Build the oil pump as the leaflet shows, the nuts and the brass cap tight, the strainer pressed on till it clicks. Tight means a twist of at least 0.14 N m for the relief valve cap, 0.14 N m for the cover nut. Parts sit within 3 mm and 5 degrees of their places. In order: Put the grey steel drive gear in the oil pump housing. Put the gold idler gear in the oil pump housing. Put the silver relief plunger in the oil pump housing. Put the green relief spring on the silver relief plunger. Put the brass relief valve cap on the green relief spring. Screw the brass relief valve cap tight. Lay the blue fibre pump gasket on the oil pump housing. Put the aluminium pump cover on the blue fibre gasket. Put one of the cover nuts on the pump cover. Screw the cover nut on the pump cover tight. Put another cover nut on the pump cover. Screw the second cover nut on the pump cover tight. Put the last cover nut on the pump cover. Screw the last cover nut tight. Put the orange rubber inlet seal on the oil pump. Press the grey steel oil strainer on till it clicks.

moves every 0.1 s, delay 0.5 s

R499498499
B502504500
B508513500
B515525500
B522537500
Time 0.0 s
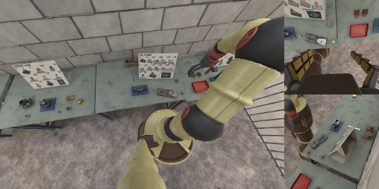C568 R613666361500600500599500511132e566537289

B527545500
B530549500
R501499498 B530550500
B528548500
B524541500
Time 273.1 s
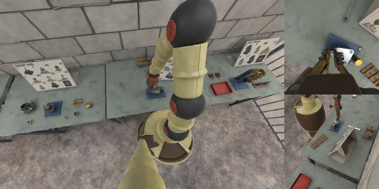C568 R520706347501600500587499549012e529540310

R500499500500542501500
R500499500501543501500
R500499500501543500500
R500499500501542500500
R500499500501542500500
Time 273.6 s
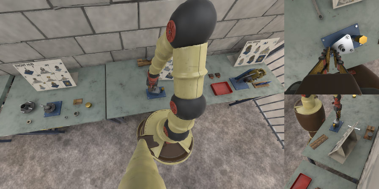C568 R521706347501600500596499472012e529540310

R500499500501542501500
R500500500501542501500
R500500500501542500500
R500499500501542500500
R501499500501542500500
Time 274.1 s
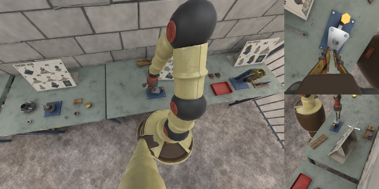C568 R520706346501600500547499412012e530540310

R501499500501542500500
R501499500501542500500
R501499500501542500500
R501499500500531500500
R501499500500514500500
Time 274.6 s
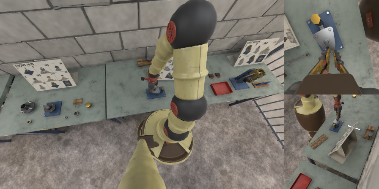C568 R520706347501600500470500405012e530540309

hold
hold
R501499500501499500514
R501499500501499500508
hold
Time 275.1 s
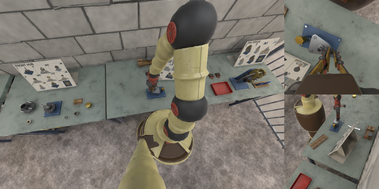C568 R520706347500600500414500449012e530540309

R501499500500496500500
R501499500500475500500
R501499499500454500500e500500505
R501498498500444501500
R501499498500442501500
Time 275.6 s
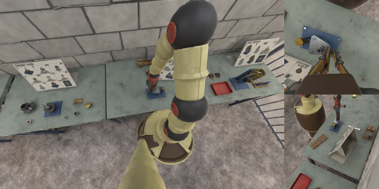C568 R520706347500600500413500451012e530540309

R502499499500442500500
R502498499500442500500
R501498499500442500500
R501499499500442500500
R501499499499442500500
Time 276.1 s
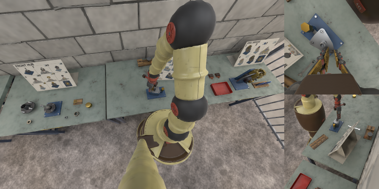C568 R520707347500600500453500412020e530541309

R501499499499442500500
R501499499500442500500
R502498499500442500500
R502498499500442500500e499501505
R501499499500442501500
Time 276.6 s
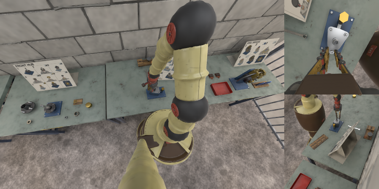C568 R520707347500600501557500418020e530541309

R501499499499442500500
R501499499499442500500
R501498500500442500500
R501498499500442500500
R501498499500442500500
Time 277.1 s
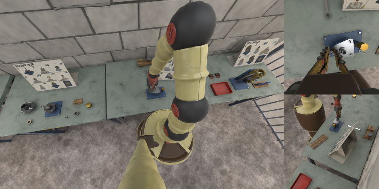C568 R521708347501600500599499513020e530541309

R501499499500442501500
R501499500500442501500
R501498500500442500487
R501498500500443500500
R501499500500446500500
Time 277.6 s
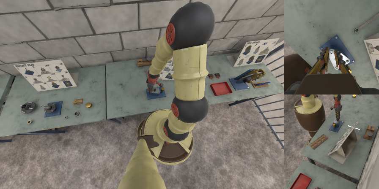C568 R520708346501600500535500594020e530542310

R502499500500466500500
R502498502
hold
hold
hold
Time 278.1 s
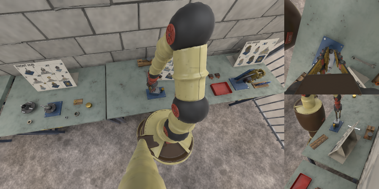C568 R520708347500600500433500574020e530542309

hold
R502498500501524500500
R502498499501548500500
R502498499501558500500
R502498499500559500500
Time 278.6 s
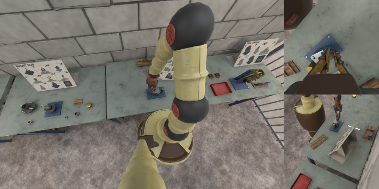C568 R521708347501600500414501551013e530542310

R502498499500559500500
R502498498500559500500
R502498498500559500500
R501498498500558500500
R501498497500558500500
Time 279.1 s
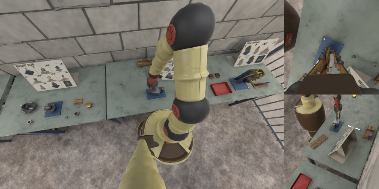C568 R521708347500600500454500589012e530542309

R500498497500558500500
R500498497500558500500
R499498498500558500500
R499498498500559500500
R499498498500559500500
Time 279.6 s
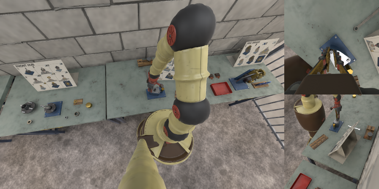C568 R521708346500600500559500581012e531542309

R499498499501558500500
R498498499501558501500
R498498499501558501500
R498498500500558501500
R498498500500558501500
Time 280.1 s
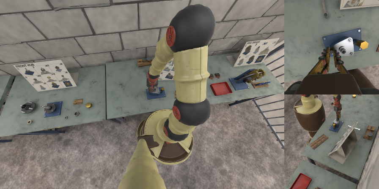C568 R520708346501600500599499485012e530542308

R499498501501558500500
R499498501501558500500
R499498501501558500500
R500498502501558500500
R500498502501554500514
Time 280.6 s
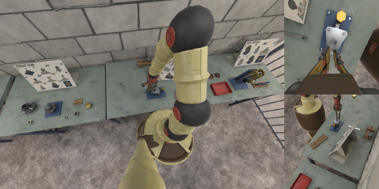C568 R520709346501600500532499405012e529543308

R500498501501534500508
hold
R500498501
R500498500501495500500
R502499498501475500500
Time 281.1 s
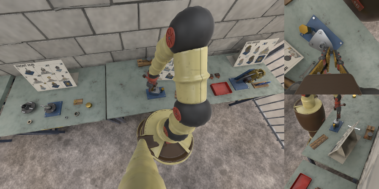C568 R520709347501600499431500428012e530543308

R502499497500454501500
R502498497500444501500
R502498499500442500500
R501499499500442500500
R501499500499442500500
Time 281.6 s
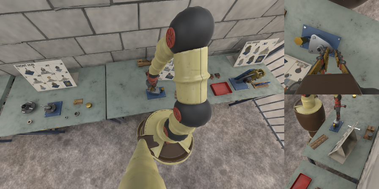C568 R520708347501600500414500449021e530543308

R501498499499442500500
R501498499500442500500
R501498499500442501500
R502499499500442501500
R502499500500442500500
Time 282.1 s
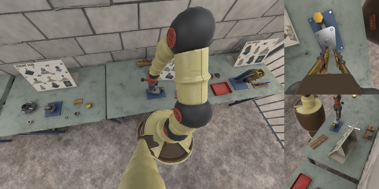C568 R520709347500600500495500400020e530543308

R501499499500442500500
R501498499500442500500
R501498499500442500500
R501499499500442500500
R501499499499442500500
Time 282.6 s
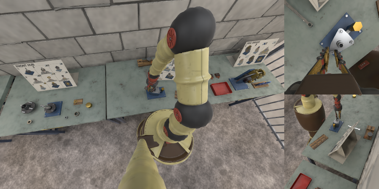C568 R520708347500600500586500449020e531543307

R501499499499442500500
R501498500500442500500
R501498499500442500500
R501498499500442500500
R501499499500443501500
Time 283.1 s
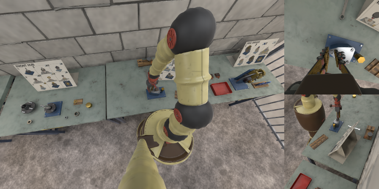C568 R520708347500600500585500553020e531543307

R501499500500443501486
R502499500500442500500
R502498501500446500500
R501498500500466500500
R501498503501487500500
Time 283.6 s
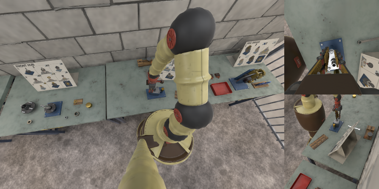C568 R520708347501600500492500600020e530543307

hold
hold
hold
hold
R502499500501525500500
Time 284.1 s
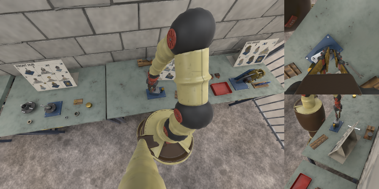C568 R521708347501600500415501553014e531543307

R502499500501549500500
R502499499501558500500
R502499499500559500500
R502499498500559500500
R502499498500559500500
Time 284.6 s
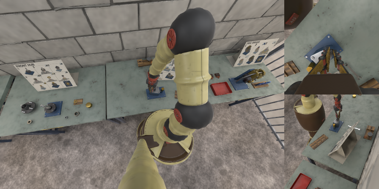C568 R520708347501600500414501551012e531543308

R502499498500559500500
R501499497500558500500
R501499497500558500500
R500499497500558500500
R500499497500558500500
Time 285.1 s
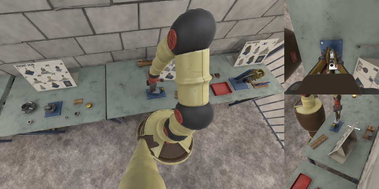C568 R521708347500600500497500600012e531543307

R499499497500558500500
R499499497500558500500
R498499498500558500500
R498499498500558501500
R498499499501558501500
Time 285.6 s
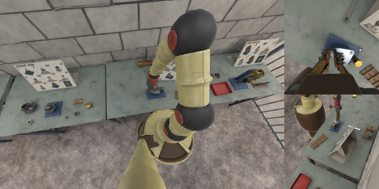C568 R521708346500600500587500548012e531543306

R498499499501559501500
R498499500500558501500
R498499500500558501500
R498499501501558500500
R498499501501558500500e498501505
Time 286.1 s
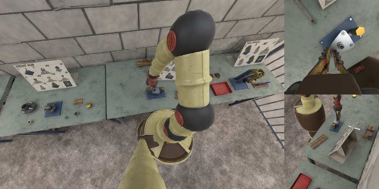C568 R520709346501600500583499445012e530544306

R499499501501558500500
R499499502501558500500
R500499502501554500514
R500499501501534500508
R500499501
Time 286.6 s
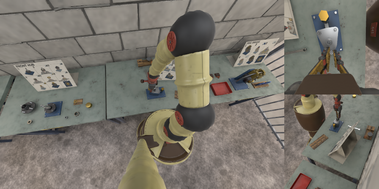C568 R520709346501600500489500401012e530544306

hold
R500499500501495501500
R501498498501475501500
R502498497500454500500
R502498497500444500500
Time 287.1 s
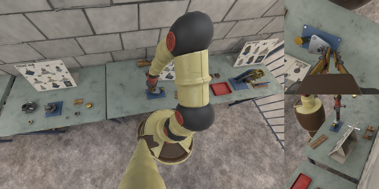C568 R520709347501600499413500451012e530545307

R502498499500442500500
R502499499500442500500
R501499499499442500500
R501499499499442500500
R501498500500442501500
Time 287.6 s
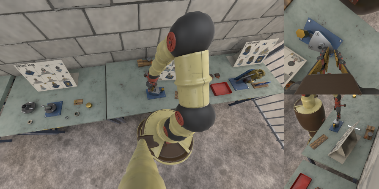C568 R520709347501600500435500424020e531544306

R501498499500442501500
R501498499500442500500
R501499499500442500500
R501499500500442500500
R502499500499442500500
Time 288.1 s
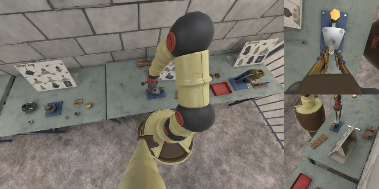C568 R520710347501600500537500407020e531544306

R501498499499442500500
R501498499500442500500
R501498499500442500500
R501499499500442500500
R501499499500442500500
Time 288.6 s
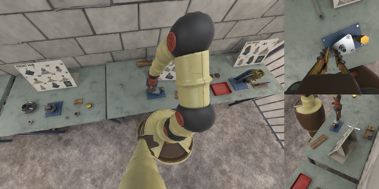C568 R520709347500600500600500490020e531544306

R501499499500442500500
R501498499500442501500
R501498499500442500500
R501499499500442500487
R501499500500442500500
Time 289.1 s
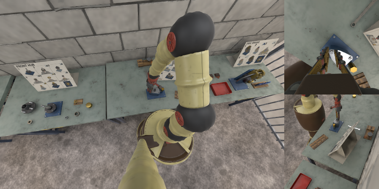C568 R520709347501600500555500584020e531544306

R502498501500446500500
R502498501500466500500
hold
hold
hold
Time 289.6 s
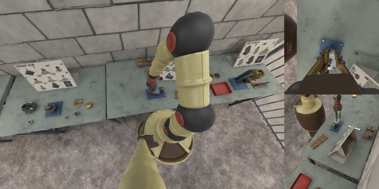C568 R520709347500600500451500587020e531544306

hold
hold
R502498500500525500500
R502498500500549500500
R502498499501558500500
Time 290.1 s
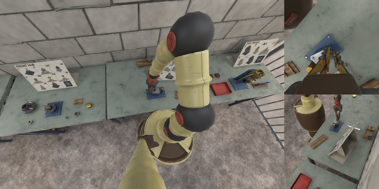C568 R520709347501600500414500551012e531545307

R502498499501559500500
R502498498500559500500
R502498498500559500500
R501498498500559500500
R501499497500558500500
R500499497500558500500
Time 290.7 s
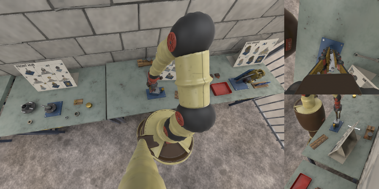C568 R521709347500600500465500594012e531545306

R500499497500558500500
R500499497500558500500
R499499497500558501500
R499499498500558501500
R498499498500558501500
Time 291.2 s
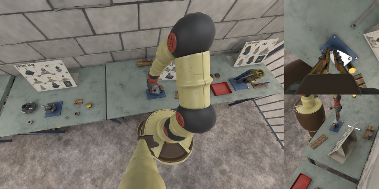C568 R521710346500600501567499574012e531545305

R498499498500558501500
R498499499500558501500
R498499499500558501500
R498499500501559500500
R498499500501559500500
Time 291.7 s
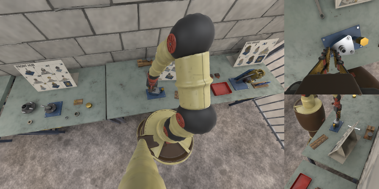C568 R520710346501600500597499474012e530545305

R498499501501558501500
R498499501501558501500
R499499501501558501500
R499499501501558500500
R499499502501554500514
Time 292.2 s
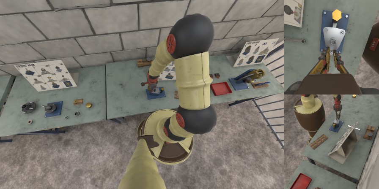C568 R520710346501600500521500402012e530545305

R500499501501533500508
hold
R500498501
R500498500500496500500
R501499498500476501500
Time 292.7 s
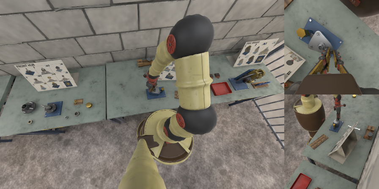C568 R520710347501600499424500436012e530545306

R502499497500454501500
R502499498500444500500
R501499499500442500500
R501499499500441500500
R502499499500442500500
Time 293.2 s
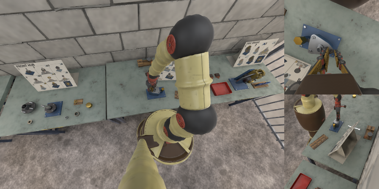C568 R520710347501600500416500446020e531545305

R502499498499442500500
R502499498499442500500
R501498499499442501500
R501498500500442501500
R501499500500442500500
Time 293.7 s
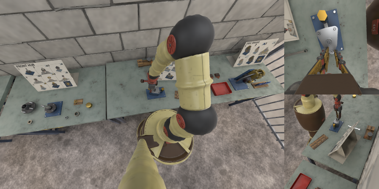C568 R520710347501600501506501400020e531545305

R501499499500442500500
R501498499500442500500
R501498499500442500500
R501499499500442500500
R501499499499442500500
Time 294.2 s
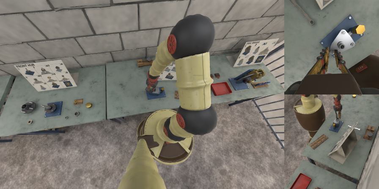C568 R520710347500600500591500459020e531545305

R501499499499442500500
R501499500500442500500
R501499500500442501500
R501499499500442501500
R501499499500442500500
